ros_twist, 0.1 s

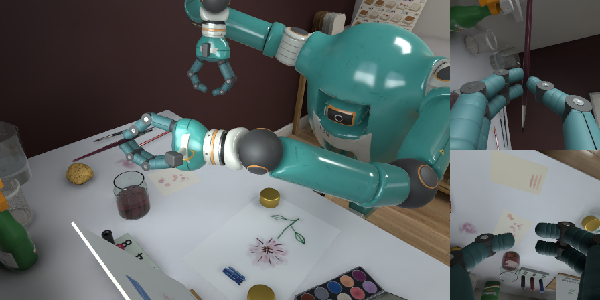R 464 -223 211, 12 5 -99, -42 91 0, 22, tips 0 -20 130, 12 19 130, -12 19 131. L 766 -84 246, 54 -84 -8, -20 -22 95, 1, tips 0 10 145, 12 -9 146, -12 -9 146. Base. Camera 966 380 536, -57 -62 -54, -74 67 1

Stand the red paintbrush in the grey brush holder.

right_twist: {linear: {x: 0.000, y: 0.000, z: 0.000}, angular: {x: 0.00, y: 0.00, z: 0.00}}
right_gripper: {position: 0.022}
right_thumb: {thumb_x: 0.000, thumb_y: 0.000, thumb_z: 0.000}
right_index: {index_x: 0.000, index_y: 0.000, index_z: 0.000}
right_middle: {middle_x: 0.000, middle_y: 0.000, middle_z: 0.000}
left_twist: {linear: {x: 0.043, y: 0.057, z: 0.005}, angular: {x: -0.92, y: 1.01, z: 0.19}}
left_gripper: {position: 0.000}
left_thumb: {thumb_x: 0.000, thumb_y: 0.000, thumb_z: 0.000}
left_index: {index_x: 0.000, index_y: 0.000, index_z: 0.000}
left_middle: {middle_x: 0.000, middle_y: 0.000, middle_z: 0.000}
cmd_vel: {linear: {x: 0.000, y: 0.000}, angular: {z: 0.00}}
